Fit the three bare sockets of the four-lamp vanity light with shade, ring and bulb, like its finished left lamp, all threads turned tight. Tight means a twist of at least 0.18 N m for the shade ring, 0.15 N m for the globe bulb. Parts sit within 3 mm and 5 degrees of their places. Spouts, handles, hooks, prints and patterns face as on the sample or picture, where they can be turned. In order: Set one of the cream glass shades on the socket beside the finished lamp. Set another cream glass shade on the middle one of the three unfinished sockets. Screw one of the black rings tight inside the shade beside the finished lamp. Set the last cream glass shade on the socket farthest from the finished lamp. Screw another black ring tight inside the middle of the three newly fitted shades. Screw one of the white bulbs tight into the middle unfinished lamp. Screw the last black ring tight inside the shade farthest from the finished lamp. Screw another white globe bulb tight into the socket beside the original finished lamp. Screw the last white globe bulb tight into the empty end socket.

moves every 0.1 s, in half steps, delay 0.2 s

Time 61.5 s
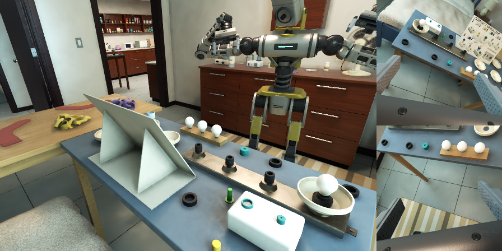C524 R547522536493572431404515526110e521527622 L668505467432542440427471562110e746542500

hold
B504500499
B514500498
B528500496
B541500494
B551500493
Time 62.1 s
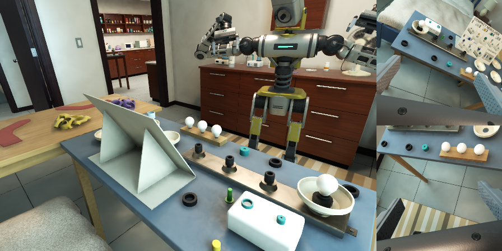C524 R546522535492572431404515526110e520527620 L667504466432542440427471562110e744542497

B558499492
B560499491
B559500491
B554500492
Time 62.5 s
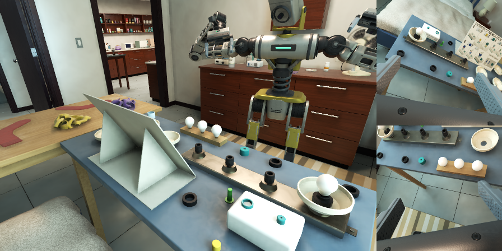C524 R533522515491572432405515528110e511527604 L652505443431542441429471564110e732542476

B546500494
B535500495
B522500497
B510500498
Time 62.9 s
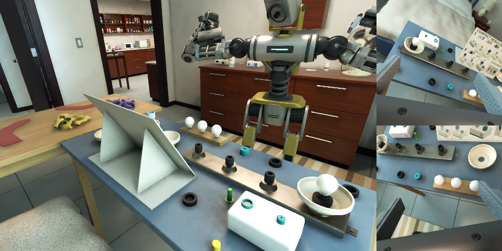C524 R521522497490573432406515530110e500527586 L638505422429542443430471565110e718542453

B509500492
B521499480
B537498467
L492504493 B549498457
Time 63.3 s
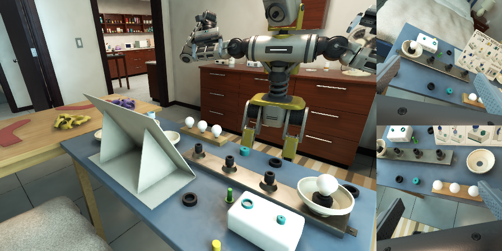C524 R517522495488572432406515532110e497527582 L633504418428542444431471567110e713542446

R496502499 B554498453
B553498454
B547498459
B535499469
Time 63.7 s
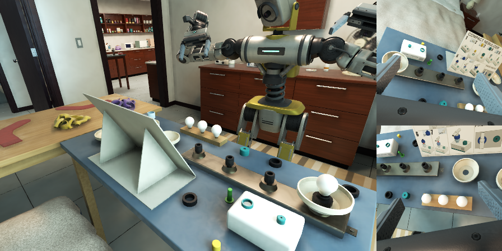C524 R503522491480572434411515543110e493527580 L609505401422542453439471574110e691541419

B520500482
R506498502
hold
L504498501
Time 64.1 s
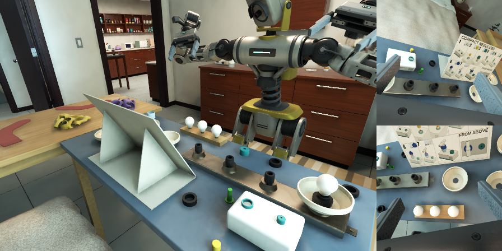C524 R490522489474573436415515551110e489527579 L587505389418542461447471580110e671541399

hold
hold
hold
hold
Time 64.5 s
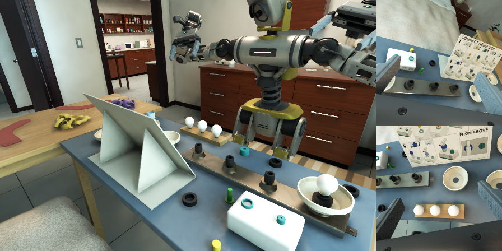C524 R491522489474572436415515551110e490527579 L588505390418542461447471580110e671542399

R487508500500502500500 L489508494
R473518498502506501490 L475518486500500500497
R449534498504510501500 L455534479
R428546499504512501492 L436544472500500500495
R415554498504514501500 L423552471
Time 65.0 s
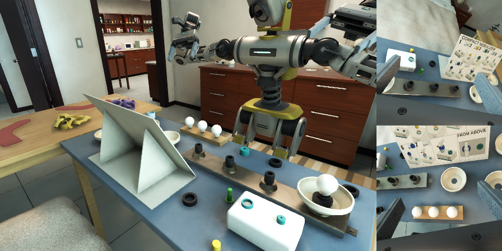C524 R488524489473573437416514553100e489529578 L585506388418542461447471580108e671542400

R415556498503516503492 L422554475498502499497
R434544499503514503500 L438544483
R453530500503510503500 L457532490
R462522499501508503500 L470526489500498500500e492486488
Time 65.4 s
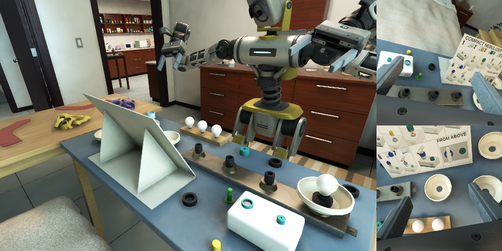C524 R471535488466574442422512561084e491540577 L570517382418543461447472580100e673536399

R464522499501508503500 L469524491501500498500e450554475
R458526499502508501492 L457528495501502498496e428578471
R439538498501512503500 L438542494499504497500e422566475
R420552498502514505492 L424554493497504497495
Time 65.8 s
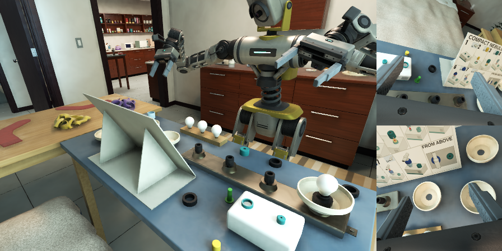C524 R462541488461574446426509567084e492542577 L562524380419543461447472580100e669535396

R412558497502516505500 L415560498497504497500
R409556498500518504492 L414562502500504496495
R411556499500518504500 L414562506500504496500
R411556499502516505492 L415562509498506495495
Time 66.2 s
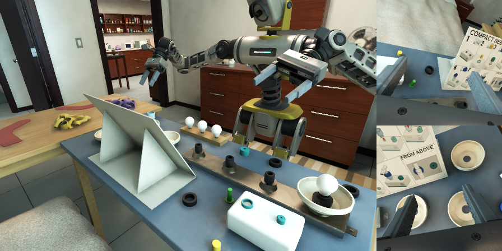C524 R448550488455574451432507573068e492542576 L548533379418544463449474582091e651549391

R410556496500516506500 L417560516498508495500
R410556496500516506491 L418558520498508495493
R411556499500518506500 L417558527496508494500
R411556499499518508492 L419558534496508492494
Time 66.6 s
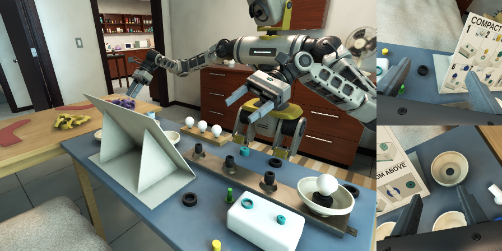C524 R428563487447574458441504581052e489547570 L529547380419547466451477584081e633558392

R412558497499516508500 L421554541496510492500
R416560496499516508493 L422552548496512492493
R429564497497516507500 L426550555496514492500
R443564498497514507500 L428548561495514490493
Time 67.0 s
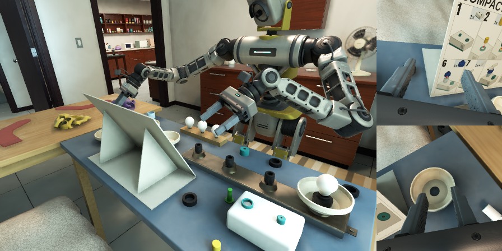C524 R408576487438571465452501588035e487554558 L510559387419551470456482588068e617564397

R466550500498510506500 L432544566495516490500
R485532499499506504500 L437540572495516492493
R496514500 L441538578495518492500
R500504500499500502497 L441536583495520490492
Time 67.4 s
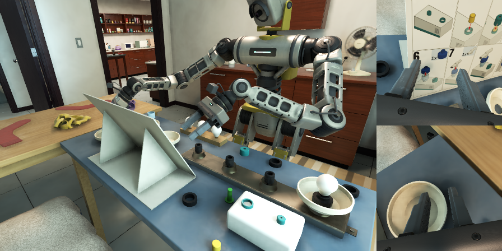C524 R394591486431567472462500592028e487559548 L492572401420556478466489593054e603566403

R500500500500500500497 L444534586497520490500
L448532587496520492493
L452532589495522492500
L456534588495524492494
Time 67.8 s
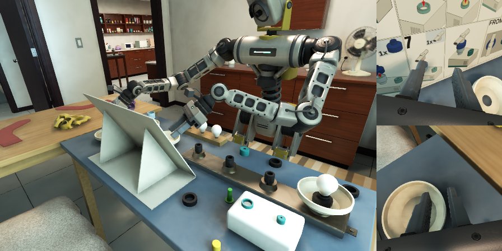C524 R393593487430566472463500593025e487560548 L479580419422561487479494598039e589565410

L471538577496522494500
L485538558495518496500
L496532535499512497500
L501524515501506498500
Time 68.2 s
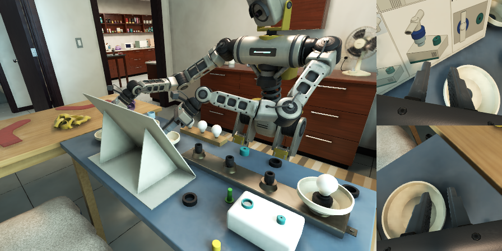C524 R393593487431566472463500593025e487560547 L470588438424565497495499600026e579563419

hold
hold
L500502500
L500512500
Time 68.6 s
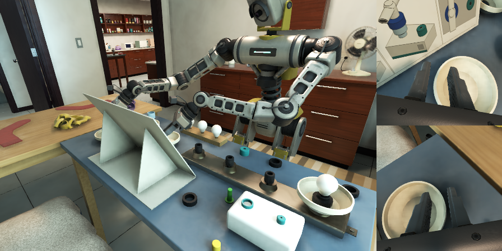C524 R393593486431566472463500593025e487560547 L469593443425567501501500600026e579564421

L499522502500500500496
L499532502
L499536502
L499532502
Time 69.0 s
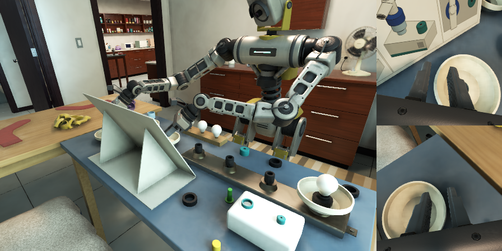C524 R393593486431566472463500593025e487560547 L469595443425567501501500600025e579565422

L500522500
L501512498
hold
hold
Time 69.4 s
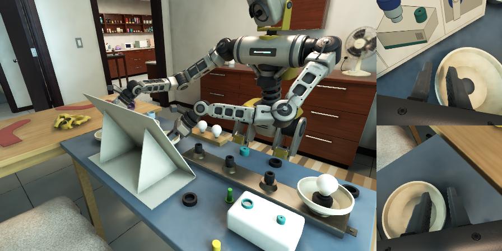C524 R393593486431566472463500593025e487560547 L469602443425566501501500600022e579567424

L500500500500500500477
hold
hold
hold
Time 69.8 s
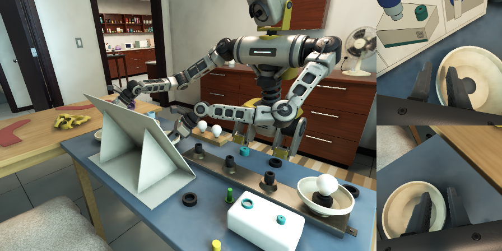C524 R393593486431566472463500593025e487560547 L469603443425567501501500600017e580567424

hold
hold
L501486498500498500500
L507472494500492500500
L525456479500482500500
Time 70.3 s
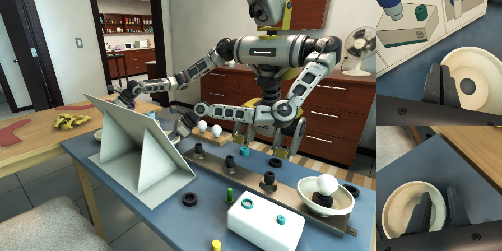C524 R393593486431566472463500593025e487560547 L469603443425567501501500600002e580567424

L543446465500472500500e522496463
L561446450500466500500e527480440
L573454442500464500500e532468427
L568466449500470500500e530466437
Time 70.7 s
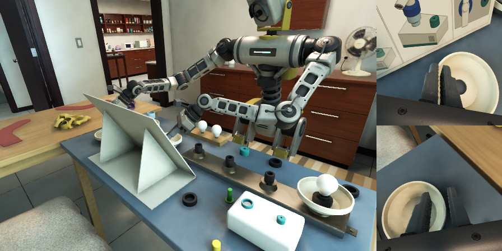C524 R393593486431566472463500593025e487560547 L473596440426567494491500600005e582567420

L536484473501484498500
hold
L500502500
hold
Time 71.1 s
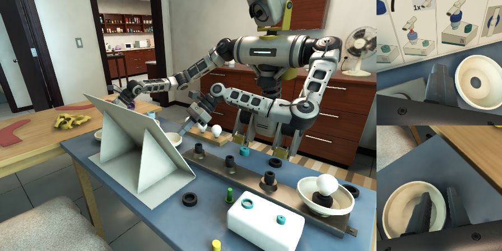C524 R393593486431566472463500593025e487560547 L487586429429566477469500595000e588561408

L500500500500500500510
L495500502500504500506
L489502507501508498500
L476504512501516498508
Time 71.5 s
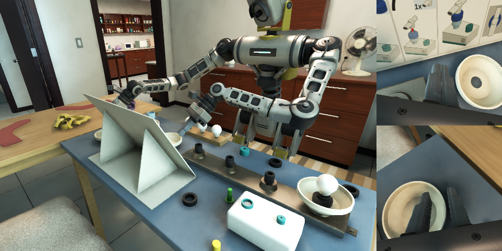C524 R393593486431566472463500593025e487560547 L487586429429567477468500595000e588561408

L461504519501528496515
L454504526501534498500
L452504527500536500507
L454510526500536500500
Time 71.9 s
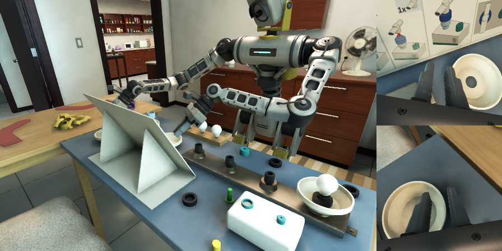C524 R393593486431566472463500593025e487560547 L483587431428568484477500597017e585558408

L459516523499536502500
L473522515500528504500
L486522508500516504500
L497518503
